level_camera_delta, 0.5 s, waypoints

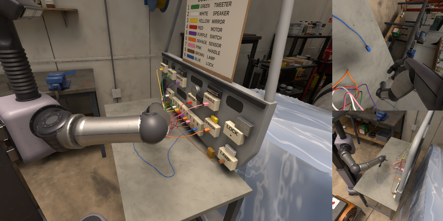R -87 514 810, 24 70 67, -97 13 21, 15, tips 15 20 91, 14 59 92, 5 37 62, -8 34 56. Base. Camera 673, 1 48 88, 100 -3 0

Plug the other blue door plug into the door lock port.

R404612524501454516501t500500500i500501499m500500500r500500499 B500500500
